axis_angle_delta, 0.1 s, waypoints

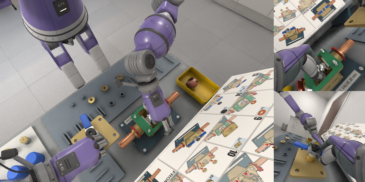R 519 -184 143, -7 46 -89, 25 87 43, 0, tips 16 45 121, 24 52 124, 5 41 119, -11 43 56. L 554 -1 50, 8 0 -100, -97 22 -8, 49, tips 14 -15 125, 17 -51 125, 4 -106 125, -12 -107 122. Base. Camera 655 -160 605, -37 30 -88, 66 75 -2

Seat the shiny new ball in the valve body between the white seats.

right position: -0.1 0.0 0.3; rotation: 0.02 -0.41 0.91 0.6; thumb: 0.2 2.6 -1.3; index: -0.7 -2.2 -1.2; middle: -0.1 -0.9 -0.7; ring: 0.0 0.1 0.0
left position: 0.0 0.0 -0.2; gripper: 3.4; thumb: 0.1 -0.9 0.0; index: 0.0 0.5 -0.1; middle: 0.0 0.1 0.0; ring: 0.0 0.0 0.0
base: 0.0 0.0 0.0
